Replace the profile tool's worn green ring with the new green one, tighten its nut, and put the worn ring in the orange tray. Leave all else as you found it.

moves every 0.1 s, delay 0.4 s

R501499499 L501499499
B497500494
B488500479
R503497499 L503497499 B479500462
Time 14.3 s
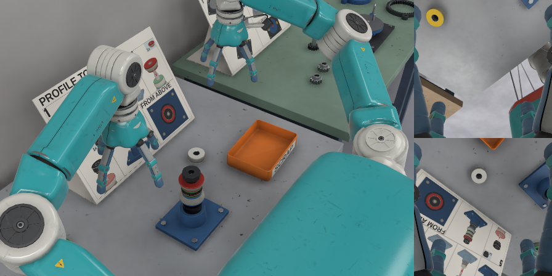C541 R513666501500600500442500419126t500427623i572500623m500572623r428500623e578645501 L464667419499600500558500581126t500573623i573500623m500427623r427500623e441638354

R506496498 L506496498 B475500453
R503498498 B476498452
B482497460
B492496473
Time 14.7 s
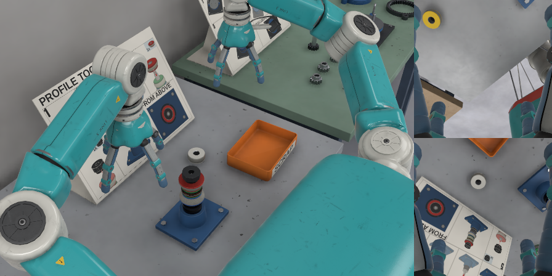C541 R520666500501600500439500421126t500427623i572500623m500572623r428500623e583645498 L468667420500600500561500579126t500573623i573500623m500427623r427500623e443638355

R499499501
R497499501 L498499500
R499498498
hold
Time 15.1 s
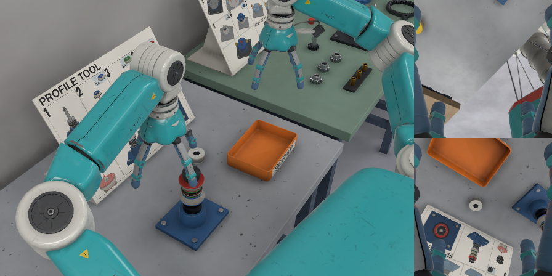C541 R541666496500600501431500427126t500427623i572500623m500572623r428500623e604645488 L482667422499600500569500572126t500573623i573500623m500427623r427500623e450638360

hold
hold
hold
hold
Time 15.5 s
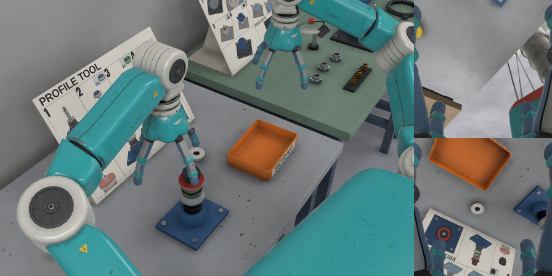C541 R543666496500600500430500428126t500427623i572500623m500572623r428500623e607645486 L482667422500600500570500571126t500573623i573500623m500427623r427500623e450638362

hold
L504503506500523500500t500495500i495500500m500505500r505500500e506489500 B500500500
L508507512500545499500t500488500i488500500m500512500r512500500e511483502
L511507514500552499500t500488500i488500500m500512500r512500500e512492508
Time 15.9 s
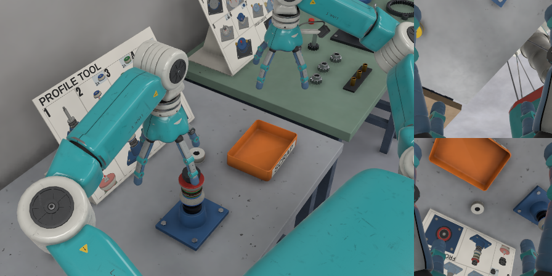C541 R543666496500600500430500428126t500427623i572500623m500572623r428500623e607645486 L482667423500600500570500571126t500573623i573500623m500427623r427500623e450638362

L510507514500554500500t500491500i489500500m500511500r511500500e510506513
L508508514501554500500t500494500i489500500m500511500r511500500e509511515
L509508514501554499500t500495500i489500500m500511500r511500500e510506512
L510507514501554500500t500495500i489500500m500511500r511500500e512502511
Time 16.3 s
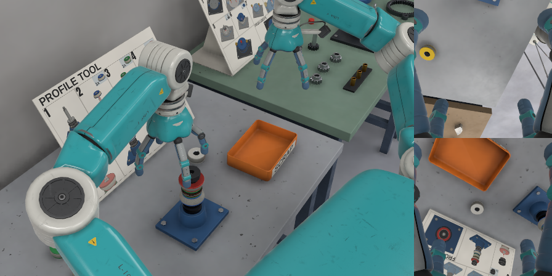C541 R543666496500600500430500428126t500427623i572500623m500572623r428500623e607645486 L485669426500600500594500535115t500564624i564500624m500436624r436500624e453634363

L510507514501554500500t500494500i496500500m500504500r504500500e512505512
L510508514500554500500t500493500i496500500m500504500r504500500
L509508514500554500500t500492500i497500500m500503500r503500500
L510507515501554500500t500496500i488500499m500512499r512500499
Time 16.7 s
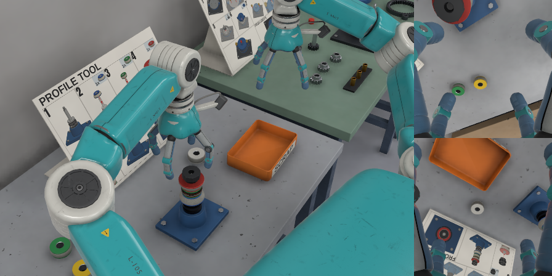C541 R543666496500600500430500428126t500427623i572500623m500572623r428500623e607645486 L488673433500600500590500456093t500555624i551500623m500449623r449500623e457636368

L509507513501550500500t500501500i498500500m500502500r502500500
L506504507500531500500t500498499i496500499m500504499r504500499
L502500502i504500500m500496500r496500500
Li503500500m500497500
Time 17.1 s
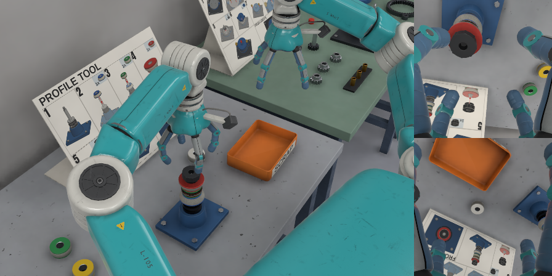C541 R543666496500600500430500428126t500427623i572500623m500572623r428500623e607645486 L492677439500600500529500404080t500547624i546500623m500454623r454500623e463640374

Lt500499500
hold
hold
L501498499
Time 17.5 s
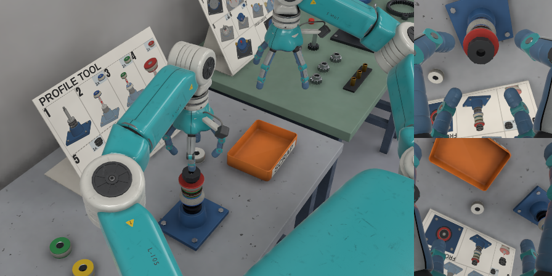C541 R543666496500600500430500428126t500427623i572500623m500572623r428500623e607645486 L494679442500600500492500400074t500545623i543500623m500457623r457500623e467642378

L501497498
hold
hold
hold
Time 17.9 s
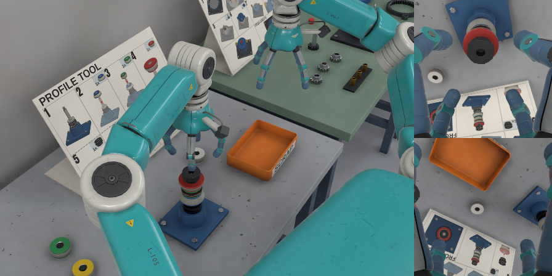C541 R543666496500600500430500428126t500427623i572500623m500572623r428500623e607645486 L494679442500600500492500400076t500544623i544500623m500456623r455500623e467642377

L499508503500506500500t500495500i495500500m500505500r505500500
L496518507501512500500
L495524509501513500500t500495500i495500500m500505500r505500500
L495525508500511500500t500495500i495500500m500505500r505500500
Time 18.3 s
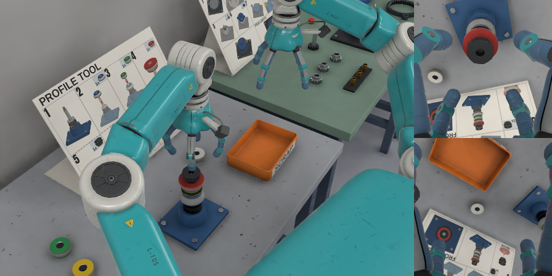C541 R543666496500600500430500428126t500427623i572500623m500572623r428500623e607645486 L494678442500600500492500400076t500544623i544500623m500456623r455500623e466642377

L498524504500506500500t500499500i499500500m500501500r501500500
L500521501t500492499i488500498m500512498r512500498
L500519499t500498500i497500500m500503500r503500500
L500518499t500493499i490500498m500510498r510500498
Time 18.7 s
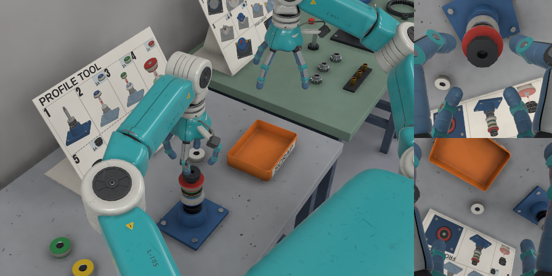C541 R543666496500600500430500428126t500427623i572500623m500572623r428500623e607645486 L492687445500600500476500403066t500539623i540500623m500460623r460500623e466646378

L501510499t500502501i503500501m500497501r497500501
hold
hold
Lt500501500r498500500
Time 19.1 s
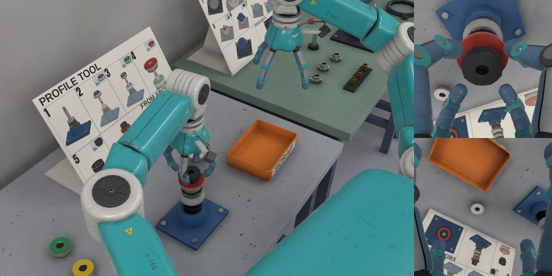C541 R543666496500600500430500428126t500427623i572500623m500572623r428500623e607645486 L492697446500600500473500404054t500534623i533500623m500467623r467500623e465652379

Lt500495500i495500500m500505500r505500500
L500499500t500488500i488500500m500512500r512500500
Lt500488500i488500500m500512500r512500500
Lt500496499i496500499m500504499r504500499
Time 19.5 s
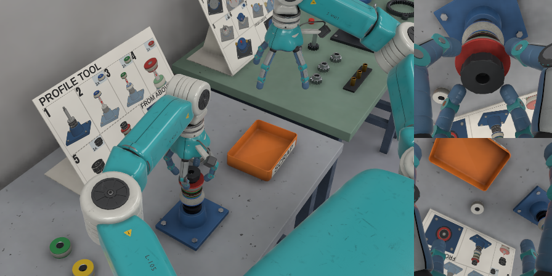C541 R543666496500600500430500428126t500427623i572500623m500572623r428500623e607645486 L492699446500600500473500404057t500536623i535500623m500465623r465500623e464653379

L501498500t500491496i487500495m500513495r513500495
L501498500500499500500t500483492i476500488m500525488r524500488
L501498500500495500500t500476487i466500479m500535479r534500480
L501498500500475500500t500475486i465500477m500536477r535500478
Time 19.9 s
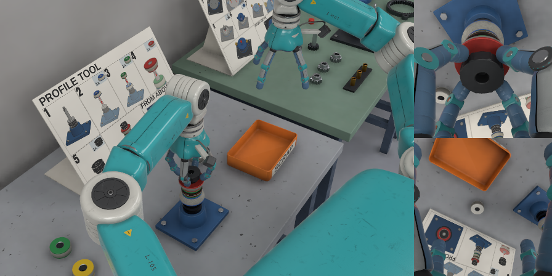C541 R543666496500600500430500428126t500427623i572500623m500572623r428500623e607645486 L492699446500600500473500404037t500525623i526500624m500474624r474500623e464653379

L501497500500454500500i465500477
L501497500500444500500t500475485
L501497500500441501500
L501497500500441501500
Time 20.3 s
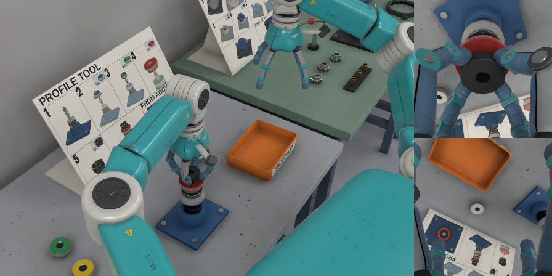C541 R543666496500600500430500428126t500427623i572500623m500572623r428500623e607645486 L492699446500600500481500402032t500523622i523500622m500477622r477500622e465653379

L500497500500441500500
L500497500500440500500
L500497500500440500500
L500497500500441500500
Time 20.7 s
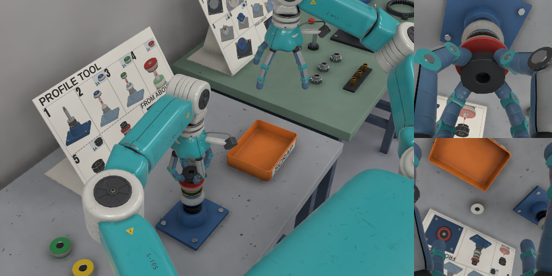C541 R543666496500600500430500428126t500427623i572500623m500572623r428500623e607645486 L492699446500600500552500414032t500522622i523500622m500477622r477500622e465652379

L500497499500441500500
L500496499500440500500
L500496499499440500500
L500496499499441500500
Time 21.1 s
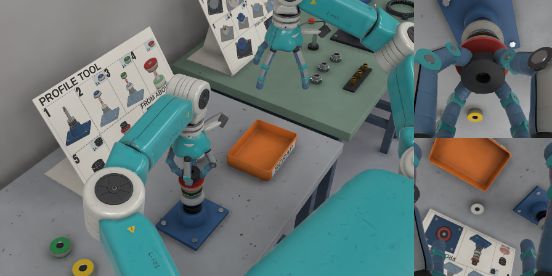C541 R543666496500600500430500428126t500427623i572500623m500572623r428500623e607645486 L492699446500600500600500498032t500522622i523500622m500477622r477500622e465651379

L500496499500441501500
L500496499500440501500
L500496499500440500500
L500496499500441500500
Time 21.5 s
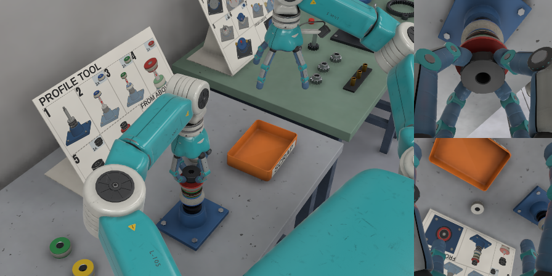C541 R543666496500600500430500428126t500427623i572500623m500572623r428500623e607645486 L492699446501600500564500577032t500522622i523500622m500477622r477500622e465649379

L500496499499441500500
L500496499499441500500
L501496499500440501500
L501496499500440501500
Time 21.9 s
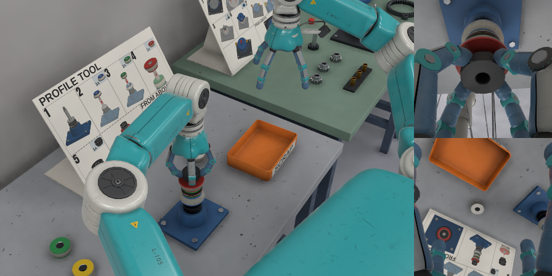C541 R543666496500600500430500428126t500427623i572500623m500572623r428500623e607645486 L492699446500600500490500600032t500522622i523500622m500477622r477500622e466647379

L501496499500441500500
L500496499500441500500
L500496499500441500500
L501496500500440500500
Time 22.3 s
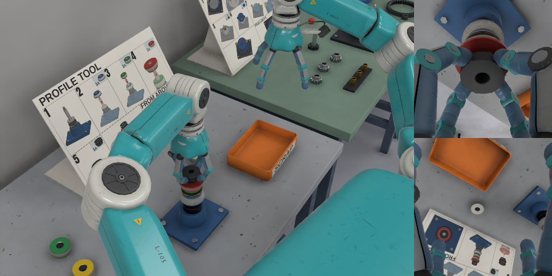C541 R543666496500600500430500428126t500427623i572500623m500572623r428500623e607645486 L492698446500600500416500555032t500522622i523500622m500477622r477500622e467644378

L500495500499444500500
L500495500500466500500
L500496500500488500500
hold
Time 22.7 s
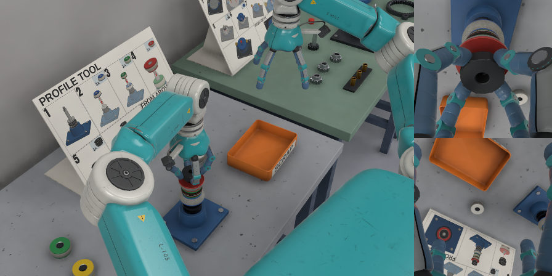C541 R543666496500600500430500428126t500427623i572500623m500572623r428500623e607645486 L492698446500600500409500458032t500522622i523500622m500477622r477500622e468641378

hold
Lt500481490i472500484m500528484r527500484
L501497500t500493497i489500496m500511496r510500496
Lt500501500i501500500m500499500r499500500
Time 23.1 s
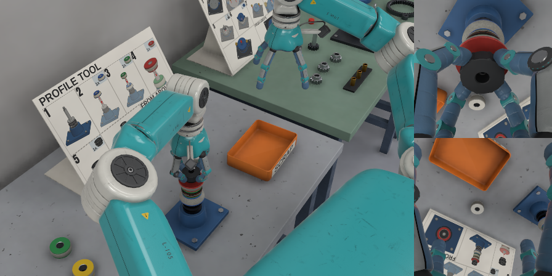C541 R543666496500600500430500428126t500427623i572500623m500572623r428500623e607645486 L492698446501600500434500425032t500522622i523500622m500477622r477500622e469639378

L501498500500505501500t500502500i502500500m500498500r498500500
L501499500500526500500t500503500i502500500m500497500r497500500
L501499499500547500500t500503500i503500500m500497500r497500500
L501500499501557500500t500505500i505500500m500495500r495500500
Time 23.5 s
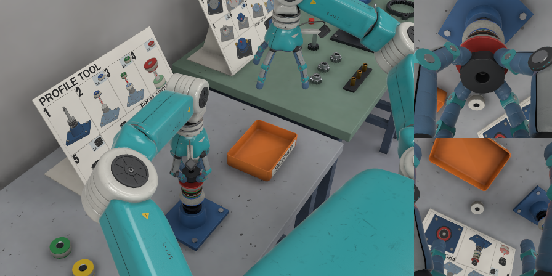C541 R543666496500600500430500428126t500427623i572500623m500572623r428500623e607645486 L492698446500600500434500425034t500523622i524500623m500476623r477500622e469639378

L501500499500559500500i505500500
L501499499500559500500i503500500
L501499499500559500500
L500499499500559500500t500500501r499500501
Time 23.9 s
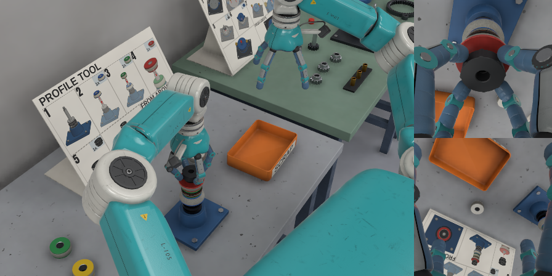C541 R543666496500600500430500428126t500427623i572500623m500572623r428500623e607645486 L492698447500600500407500464041t500527622i527500623m500473623r473500622e468641378

L501498499501560499500t500500501m500499500
L501498499501560499500
L500499499500559500500
L501499500500559500500
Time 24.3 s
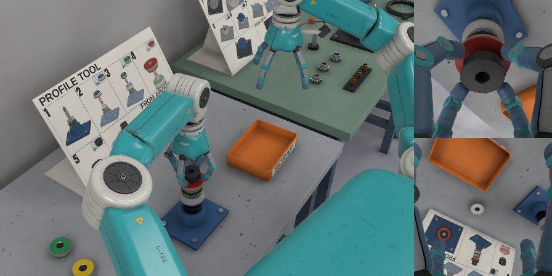C541 R543666496500600500430500428126t500427623i572500623m500572623r428500623e607645486 L492698446500600500413500550048t500531622i531500623m500470623r470500622e467644378

L501499500501559500500
L501498499501559500500
L501498499500559500500
L501499499500559500500
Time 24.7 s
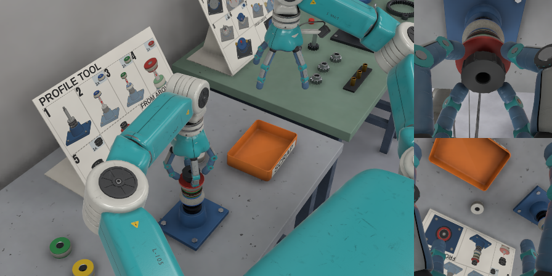C541 R543666496500600500430500428126t500427623i572500623m500572623r428500623e607645486 L492698446500600500485500599049t500531623i531500623m500469623r469500623e466647379

L501499499501559500500
L500498499501559499500
L500498500500560500500
L501499500500559500500
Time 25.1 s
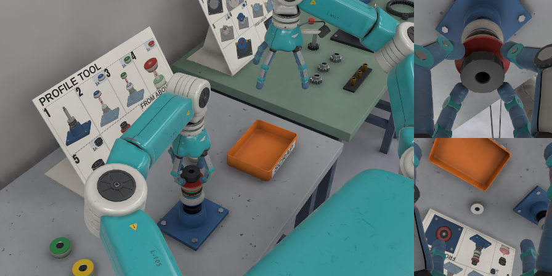C541 R543666496500600500430500428126t500427623i572500623m500572623r428500623e607645486 L492698447500600500568500573049t500531623i531500623m500469623r469500623e466649379

L501499499500559500500
L500498499501559500500
L501498499501559500500
L501499499500559500500
